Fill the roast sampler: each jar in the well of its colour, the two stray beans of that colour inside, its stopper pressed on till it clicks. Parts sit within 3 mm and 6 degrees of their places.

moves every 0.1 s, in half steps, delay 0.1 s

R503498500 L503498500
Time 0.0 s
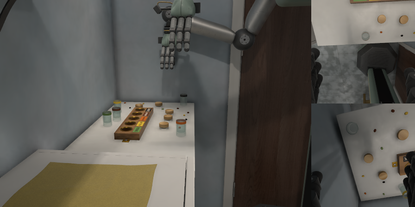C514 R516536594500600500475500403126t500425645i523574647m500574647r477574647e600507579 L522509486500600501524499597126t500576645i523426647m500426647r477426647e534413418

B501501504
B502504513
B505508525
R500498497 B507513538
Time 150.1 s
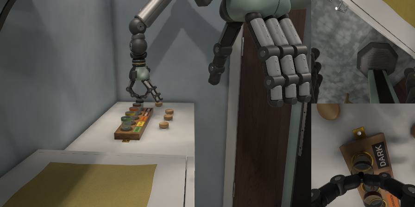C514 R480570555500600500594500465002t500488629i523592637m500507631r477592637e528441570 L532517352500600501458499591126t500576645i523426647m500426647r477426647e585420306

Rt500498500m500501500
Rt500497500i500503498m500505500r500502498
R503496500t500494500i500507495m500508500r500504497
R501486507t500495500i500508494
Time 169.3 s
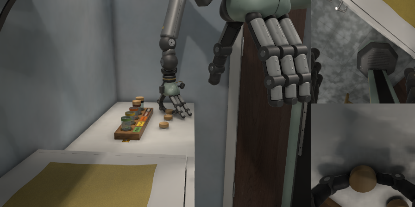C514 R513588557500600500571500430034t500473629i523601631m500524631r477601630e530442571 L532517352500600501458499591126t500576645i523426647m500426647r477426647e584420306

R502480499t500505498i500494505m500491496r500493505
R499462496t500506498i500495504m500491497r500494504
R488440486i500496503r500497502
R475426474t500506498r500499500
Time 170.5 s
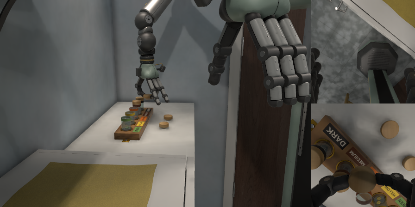C514 R486564532500600500572500430032t500473628i523588641m500523630r477584643e525443569 L532517352500600501458499591126t500576645i523426647m500426647r477426647e584420306

R454504453
R472510471
R488508486
hold
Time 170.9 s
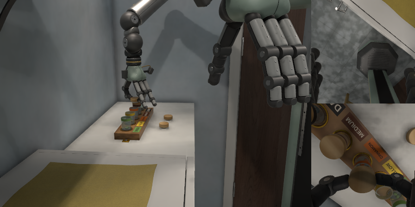C514 R477566523500600500571500430032t500473628i523587641m500523630r477584643e520448565 L532517352500600501458499591126t500576645i523426647m500426647r477426647e584420306

hold
hold
R502510499
R500522497
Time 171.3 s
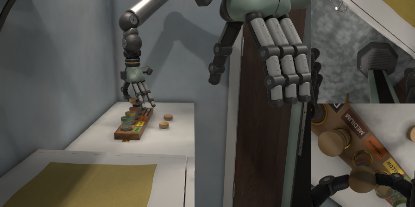C514 R476566523500600500571500430032t500473628i523587641m500523630r477584643e519449564 L532517352500600501458499591126t500576645i523426647m500426647r477426647e584420306

R502520499
R502512499t500504499m500493498r500504498
R503508500t500502499m500498499r500501499
R504504499t500499500i500501500m500500499r500499500
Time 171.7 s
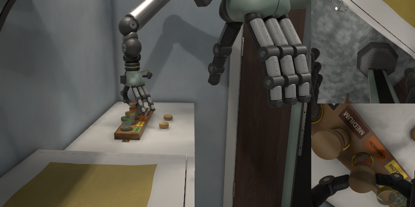C514 R476570523500600500571500430032t500473629i523587641m500523630r477585643e518451563 L532517352500600501458499591126t500576645i523426647m500426647r477426647e584420306

Rm500501500
Rt500499500r500497502
R502498499t500499500i500500501m500501500r500499501
R502496499t500499500i500502499m500502500r500501500
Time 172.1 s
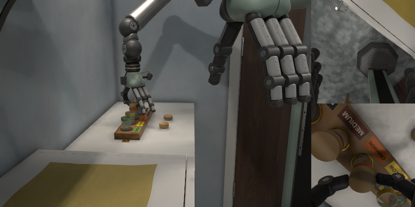C514 R476571523500600500571500430035t500472629i523588641m500525630r477584643e518452563 L532517352500600501458499591126t500576645i523426647m500426647r477426647e584420306

R501484502t500495500i500503498m500505500r500505497
R501472502t500503500i500514489m500499500r500519486
R500472500t500507500m500494500
R500478500t500511500m500489500
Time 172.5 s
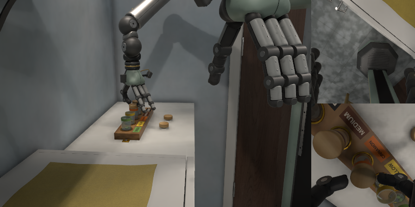C514 R476568523500600500572500430040t500470629i523592638m500527630r477589640e519450564 L532517352500600501458499591126t500576645i523426647m500426647r477426647e584420306

Rt500503500m500498500
R503498500t500502499i500501499m500497498r500501499
R503504500t500497500i500501499m500499500r500501499
R503504500t500501500m500496500
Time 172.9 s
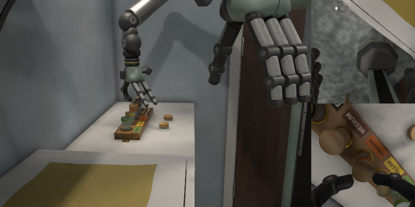C514 R476566523500600500571500430026t500477629i523602630m500521630r477602630e519449564 L532517352500600501458499591126t500576645i523426647m500426647r477426647e584420306

Rt500504500m500496501
Rt500505500m500496500
Rt500505500m500497500
Rt500504500
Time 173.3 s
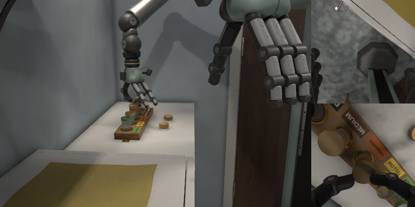C514 R476567523500600500571500430019t500479629i523603629m500516630r477603629e519449564 L532517352500600501458499591126t500576645i523426647m500426647r477426647e584420306

Rt500500499i500499500m500498499r500499500
R502502499t500499500i500499500m500500501r500499500
R502506499t500499500i500501500r500501500
R503510497t500502499i500500501m500497499r500500501
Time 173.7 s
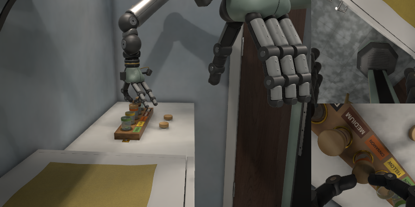C514 R476567523500600500571500430015t500482629i523601630m500514630r477601630e519450564 L532517352500600501458499591126t500576645i523426647m500426647r477426647e584420306

R502512499t500502500i500501500m500500499r500501500
R503516500m500501500
R503522500t500501502m500502502
R504530499t500501502m500502503
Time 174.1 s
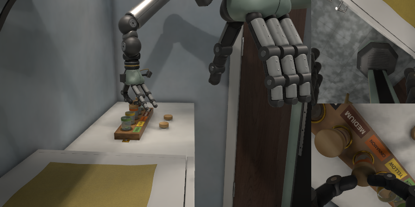C514 R475569523499600500571501430013t500483627i523603629m500513628r477603629e518451563 L532517352500600501458499591126t500576645i523426647m500426647r477426647e584420306

R504536499m500502504
R506538498
Rt500501505m500501506
hold
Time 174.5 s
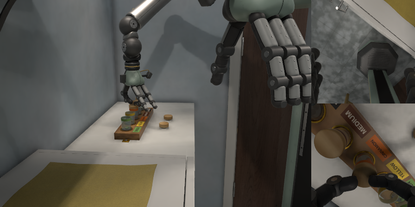C514 R475569523498600501571502430014t500484625i523603629m500515626r477603629e518451563 L533517352500600501458499591126t500576645i523426647m500426647r477426647e584420306

Rt500501506
Rt500500507m500500508
R507522499
R509504498t500500508m500501509
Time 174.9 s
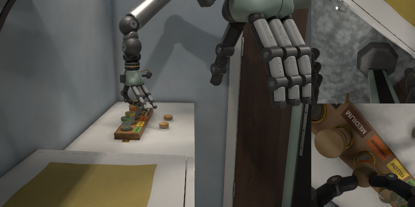C514 R475569523499600500571501430013t500484627i523603629m500514629r477603629e518451563 L533517352500600501458499591126t500576645i523426647m500426647r477426647e584420306

R521488503m500502508
R539474511m500503506
R569474522t500496502m500507503
R596486531t500492497m500508497
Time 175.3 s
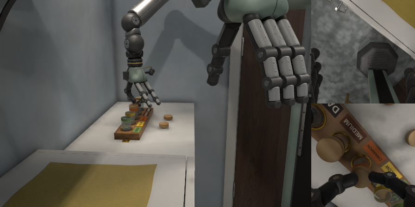C514 R480565525500600500571500430015t500484633i523603629m500516636r477603629e521448565 L531517352500600501458499591126t500576645i523426647m500426647r477426647e584420306

R604506534t500490496m500509495
R603520535t500488496m500510495
R589542531t500488499m500510497
R572562525
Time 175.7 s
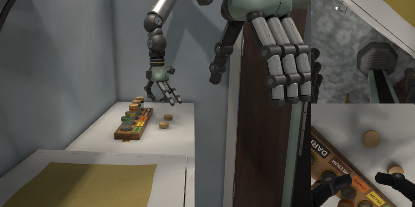C514 R502568532500600500571501430036t500473629i523603629m500526631r477603629e529438571 L533517352500600501458499591126t500576645i523426647m500426647r477426647e585420306

R550564518
R528552508t500498500m500501500
R511530504t500499499
R504512499
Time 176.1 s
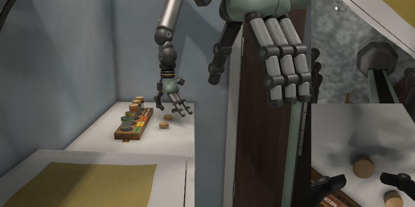C514 R511581535500600500571500430047t500467629i523603629m500532630r477603629e528442570 L532517352500600501458499591126t500576645i523426647m500426647r477426647e584420306

hold
R502498499
hold
R502512499t500500501m500499500
R502528499t500502500i500499501m500496499r500499501
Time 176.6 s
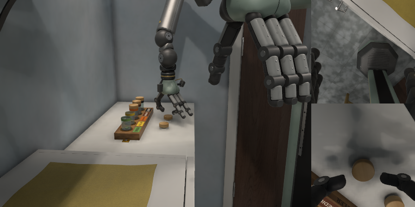C514 R511581535500600500571500430047t500467629i523603629m500531630r477603629e528443570 L532517352500600501458499591126t500576645i523426647m500426647r477426647e584420306

R502532499t500501500i500499500m500498500r500500499
R502522499t500504500m500496501
R503510500t500507500i500501499m500496501r500501499
Rt500507500m500495500
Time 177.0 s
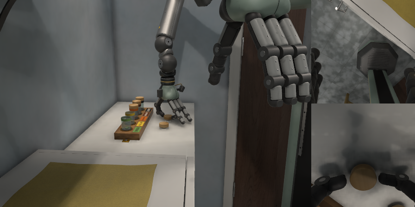C514 R511587535500600500571500430043t500468629i523600632m500529630r477600631e526448569 L532517352500600501458499591126t500576645i523426647m500426647r477426647e584420306

Rm500495500
Rt500503500m500495500
Rt500499499i500502498m500497499r500502498
Rt500502498i500499500m500494497r500499501
Rt500504497i500496503m500491495r500495504
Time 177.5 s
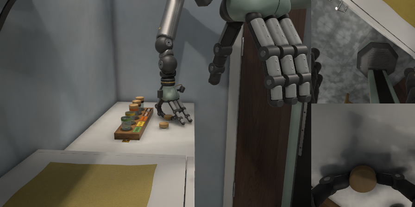C514 R511588535500600500571500430034t500473629i523601631m500524631r477601631e526448569 L532517352500600501458499591126t500576645i523426647m500426647r477426647e584420306

R500484497i500494505m500492496r500493506
R499464496t500506498i500495504m500491497r500493505
R487444482i500497502r500494505
R471432461i500497502r500494504
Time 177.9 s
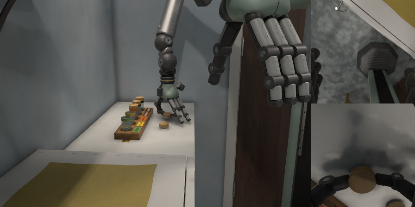C514 R510584535500600500571500430032t500473628i523593637m500523630r477594636e527446569 L532517352500600501458499591126t500576645i523426647m500426647r477426647e584420306

R453436443r500494504
R440448428i500497502
R434464422i500497502r500496502
R430474417
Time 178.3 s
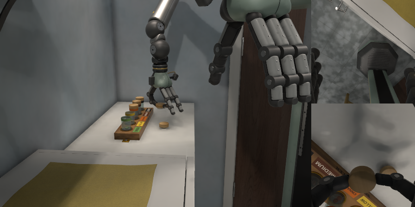C514 R501571524500600500571500430032t500473628i523590640m500523630r477587641e526444569 L532517352500600501458499591126t500576645i523426647m500426647r477426647e584420306

R429482416r500497501
R429486416r500496502
R430490417r500495502
R433494420e442542437
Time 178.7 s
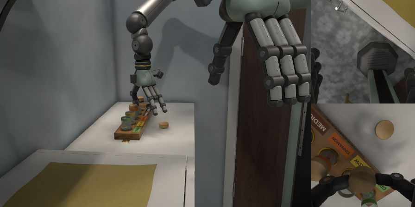C514 R485567506500600500572500430032t500473628i523587641m500523630r477583643e516455560 L532517352500600501458499591126t500576645i523426647m500426647r477426647e584420306

R446496433500500500500r500496502e451532441
R461496452
R479498473
hold
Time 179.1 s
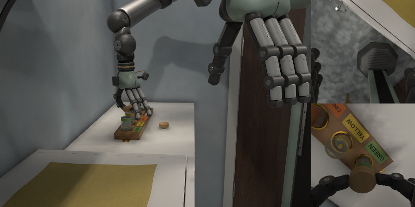C514 R472566491500600500572500430032t500473628i523587641m500523630r477578645e506463549 L532517352500600501458499591126t500576645i523426647m500426647r477426647e584420306

hold
hold
hold
hold
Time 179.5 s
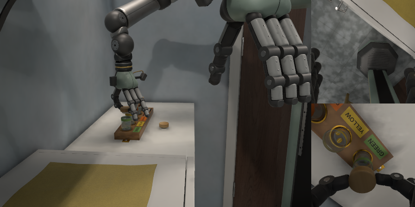C514 R472566490500600500572500430032t500473628i523587641m500523630r477578645e505463548 L532517352500600501458499591126t500576645i523426647m500426647r477426647e584420306

R502510499
R504520499
R504520499
R502512499t500504499m500493498
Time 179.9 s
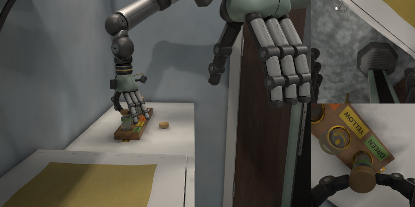C514 R472569490500600500572500430032t500473628i523587641m500523630r477578645e505465547 L532517352500600501458499591126t500576645i523426647m500426647r477426647e584420306

R502508499t500501499m500498499
R503504500t500499500m500500499
Rm500501500
Rt500499500
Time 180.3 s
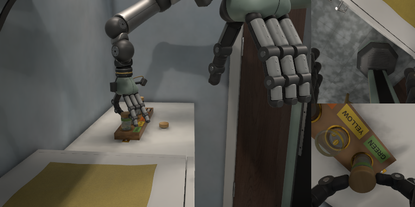C514 R472571490500600500572500430035t500472629i523587641m500524630r477578645e505466547 L532517352500600501458499591126t500576645i523426647m500426647r477426647e584420306

Rt500499500m500501500
Rt500499500
R500484500t500495500i500501499m500505499r500502499
R500472500t500503500i500515488m500498500r500525484
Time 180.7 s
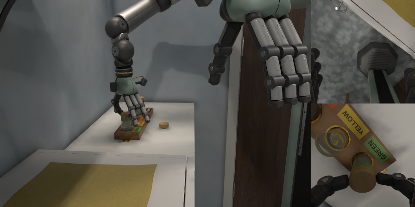C514 R472571490500600500572500430036t500471629i523587641m500525630r477578645e505466547 L532517352500600501458499591126t500576645i523426647m500426647r477426647e584420306

R501472502t500507500m500494500
R503480500t500511500m500490500
Rt500504500m500498500
R500498500i500500501m500498499r500501499
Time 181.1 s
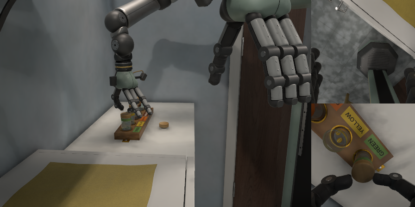C514 R471566490500600500572500430024t500478629i523602630m500520630r477602630e505463548 L532517352500600501458499591126t500576645i523426647m500426647r477426647e584420306

R500504500t500497500i500501499m500499500r500501499
R503504500t500501500m500496500
Rt500504500m500496501
Rt500505500m500496501
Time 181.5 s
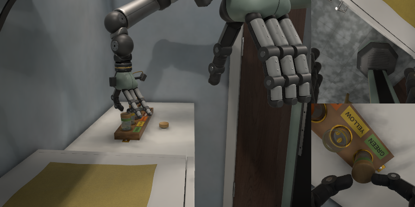C514 R471566490500600500572500430024t500477629i523600632m500518630r477602629e505464548 L532517352500600501458499591126t500576645i523426647m500426647r477426647e584420306

Rt500505500
Rt500504500
R502500499t500500499i500503497m500497498r500499500
R502504499t500500499i500504497m500500499r500500499
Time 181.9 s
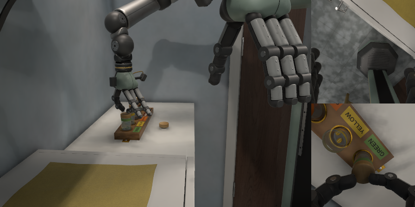C514 R471566490500600500572500430015t500482629i523599633m500515631r477603629e505464548 L532517352500600501458499591126t500576645i523426647m500426647r477426647e584420306

R503508500m500499500r500501500
R503510500t500502499i500502498m500496499r500499501
R503514500t500501501i500502498m500501501r500501500
R503518500t500501500i500501499m500499500
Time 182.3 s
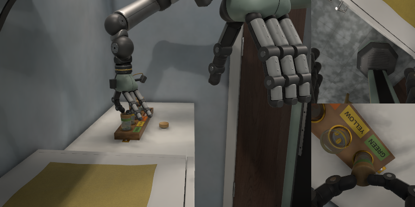C514 R471568490500600500572500430012t500482628i523601630m500512629r477602629e505465547 L532517352500600501458499591126t500576645i523426647m500426647r477426647e584420306

R503524500t500503500i500498502m500498500r500497503
R504530499t500504499i500494505m500494498r500494505
R504536499t500504500m500494499r500493506
R507536499i500494505r500494505
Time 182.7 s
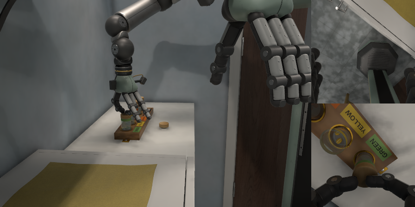C514 R471570490499600500571501430007t500484624i523598633m500509625r477599633e505465547 L533517352500600501458499591126t500576645i523426647m500426647r477426647e584420306

Ri500494505r500494505
Ri500493505r500494505
hold
R510526496m500500504r500496503
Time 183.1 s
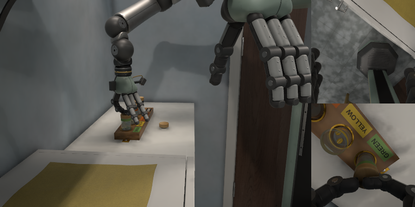C514 R470570491499600500571501430004t500485622i523591639m500507623r477592638e505466547 L533517352500600501458499591126t500576645i523426647m500426647r477426647e584420306

R510510496i500496502
R513494497i500495503
R531484508i500495503
R551482522t500502503i500496502m500502502
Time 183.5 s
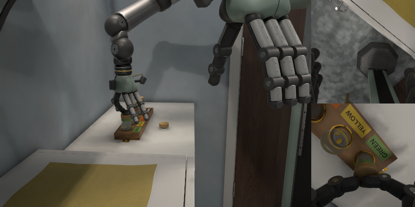C514 R471569490500600500572500430003t500486625i523586642m500507626r477589640e505465547 L532517352500600501458499591126t500576645i523426647m500426647r477426647e584420306

R574488539t500496502i500502498m500507502r500504497
R590498551t500487504i500511493m500517504r500508494
R596510555t500481502i500515490m500522503
R593520554i500514490m500518502r500513489
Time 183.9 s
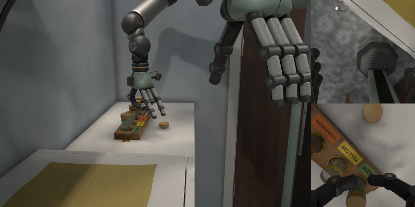C514 R488568499500600500571500430019t500480629i523590639m500517630r477591638e513459556 L532517352500600501458499591126t500576645i523426647m500426647r477426647e585420306

R583536547t500490500i500510492r500511491
R571550539
R546552526i500502498r500504496
R521542511r500502498
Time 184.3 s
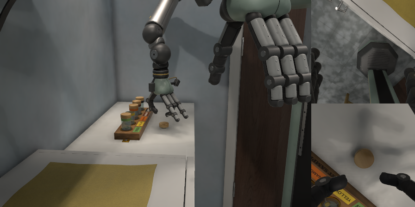C514 R504577509500600500571500430045t500468628i523602629m500531631r477602630e520455564 L532517352500600501458499591126t500576645i523426647m500426647r477426647e584420306

R508524503
R503508500
hold
hold
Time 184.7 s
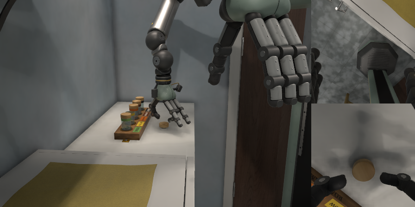C514 R506581510500600500571500430047t500467629i523602629m500531631r477603629e521457563 L532517352500600501458499591126t500576645i523426647m500426647r477426647e584420306

R502514499m500498500
R502532499t500500501
R502530499t500502500i500497503m500494498r500497503
R502518499i500501500m500497500r500500499
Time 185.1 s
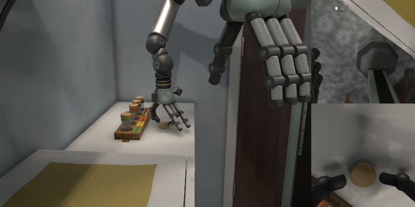C514 R506586510500600500572500430044t500467629i523602630m500529630r477602629e520461562 L532517352500600501458499591126t500576645i523426647m500426647r477426647e584420306

R503508500t500505499m500495500
Rt500507500i500501499m500496501r500501499
Rm500495500
Rm500495500
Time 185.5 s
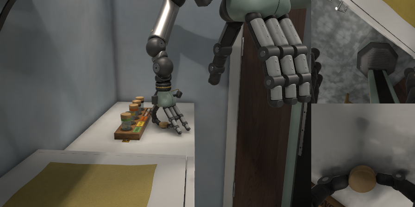C514 R506588510500600500571500430035t500472629i523602630m500525631r477600632e520461562 L532517352500600501458499591126t500576645i523426647m500426647r477426647e584420306

Rt500500499i500501499m500497498r500502498
Rt500502498i500498501m500493497r500499501
R502496499t500504497i500495504m500491495r500495504
R500480500i500493506m500492497r500493506
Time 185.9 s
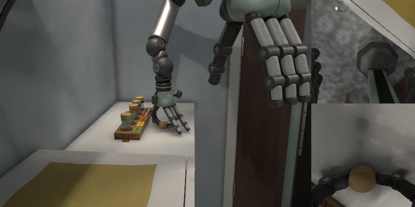C514 R506587510500600500571500430033t500472629i523598633m500523630r477599632e520461562 L532517352500600501458499591126t500576645i523426647m500426647r477426647e584420306

R497458500t500506498i500495504m500491497r500493505
R480434499i500496503r500493505
R459420493r500494504
R433428490i500497502r500494504
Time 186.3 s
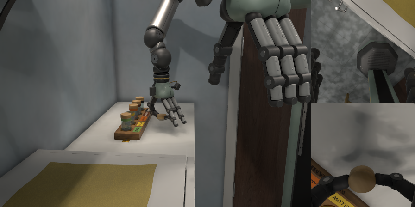C514 R502577509500600500572500430032t500473628i523591638m500523630r477591638e521456564 L532517352500600501458499591126t500576645i523426647m500426647r477426647e584420306

R414448490
R402464488r500496502
R403478489e462514469
R423490491i500499501r500498501e465516469
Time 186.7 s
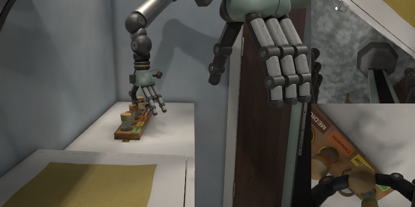C514 R483567507500600500571500430032t500473629i523589640m500523630r477585642e517454562 L532517352500600501458499591126t500576645i523426647m500426647r477426647e584420306

R448494492t500506498r500496502
R476498497
hold
R503498500
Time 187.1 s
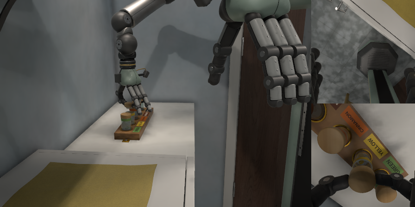C514 R473566506500600500572500430032t500473629i523587641m500523630r477581644e512457557 L532517352500600501458499591126t500576645i523426647m500426647r477426647e585420306

Ri500502499r500498501
R503500500
R503510500
R504520499
